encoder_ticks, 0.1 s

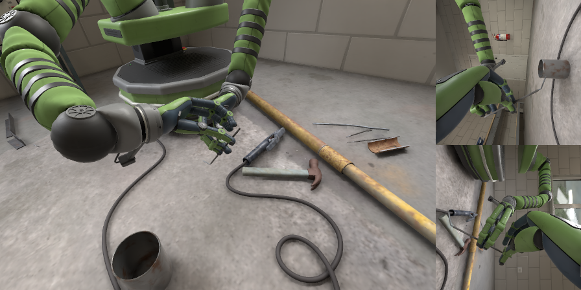R joints 61 98 80 59 145 -82 20, 690 -314 295, 55 68 -49, -65 71 26, 24, tips 15 21 147, 23 60 144, 6 60 144. L joints -15 100 12 67 -51 -50 -63, 670 -312 241, 79 -46 -41, 30 87 -40, 1, tips 15 -35 146, 23 -51 144, 5 -52 144. Torso joints 23. Camera 950 -551 535, -62 49 -61, 67 73 -9
2745,3158,2956,2717,3703,1118,2278,24,15,21,147,23,60,144,6,60,144,1881,3182,2190,2815,1473,1477,1327,1,15,-35,146,23,-51,144,5,-52,144,23

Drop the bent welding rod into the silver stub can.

2725,3165,2956,2684,3702,1111,2266,16,15,24,147,23,56,144,6,56,144,1881,3182,2190,2815,1473,1477,1327,0,16,-42,145,22,-47,142,6,-49,142,23
